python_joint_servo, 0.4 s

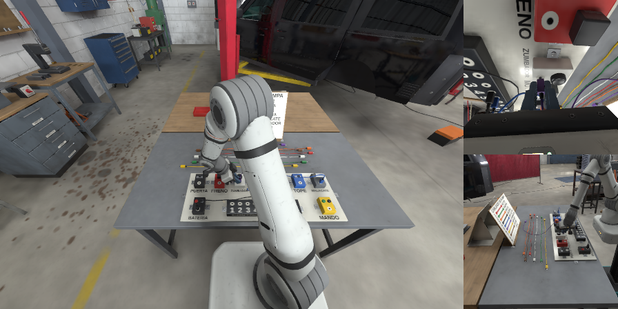R joints -33 32 121 -42 49 147, 455 120 914, 10 -54 -84, 98 17 0, 13. Torso joints 528. Base. Head 0 46. Camera 4 150 1561, 70 0 -72, 0 -100 0
arm.servo_j([-0.573, 0.564, 2.118, -0.734, 0.855, 2.574])
arm.gripper.move(0.013)
torso.move(0.528)
base.move(0.000, 0.000, 0.000)
head.move(-0.001, 0.801)

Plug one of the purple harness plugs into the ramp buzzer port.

arm.servo_j([-0.571, 0.590, 2.117, -0.745, 0.832, 2.590])
arm.gripper.move(0.000)
